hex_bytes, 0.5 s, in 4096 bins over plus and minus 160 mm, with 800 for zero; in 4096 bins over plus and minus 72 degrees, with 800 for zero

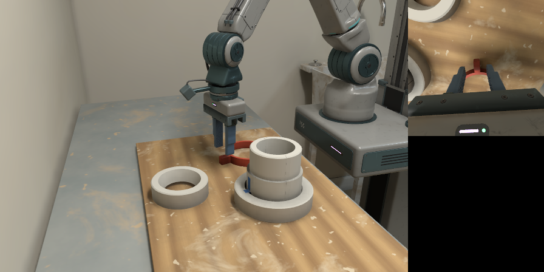R 36 356 777, 0 100 1, -47 -1 88, 40. Base. Camera 416, -1 39 92, 100 3 0

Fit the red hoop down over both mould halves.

7F080F9288017FD804A31800800800
